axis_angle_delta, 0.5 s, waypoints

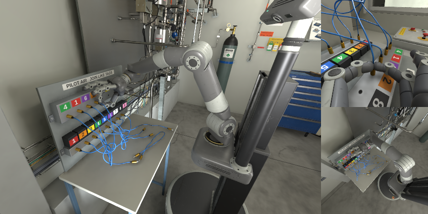R 630 282 1032, 15 88 -45, -4 46 88, 0, tips 0 -14 159, 30 95 176, 0 7 162, -30 96 176. Camera 96 750 1353, 36 -82 -45, -90 -43 6

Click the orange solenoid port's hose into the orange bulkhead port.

position: -1.0 -1.2 0.8; rotation: -0.91 -0.34 0.23 1.5; gripper: 4.1; thumb: 0.0 -1.8 0.0; index: 0.0 2.9 -1.8; middle: 0.0 2.3 -0.2; ring: 0.0 2.9 -1.9
